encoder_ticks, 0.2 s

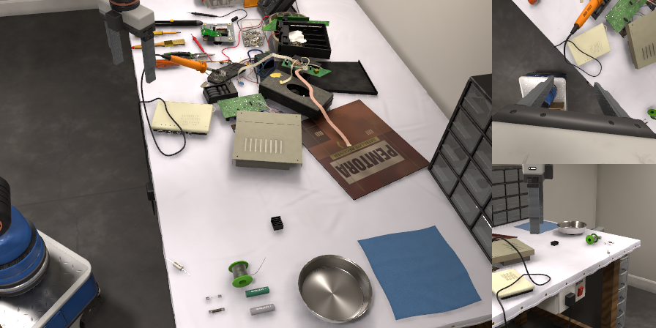R joints 40 -8 95 0 93 -33, 621 -360 215, 0 1 -100, -12 -99 -1, 100. Camera -97 -1070 928, 60 33 -73, 51 -86 4
2502,1962,3129,2053,3102,1671,100

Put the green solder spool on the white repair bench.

2568,1979,3115,2047,3095,1650,100
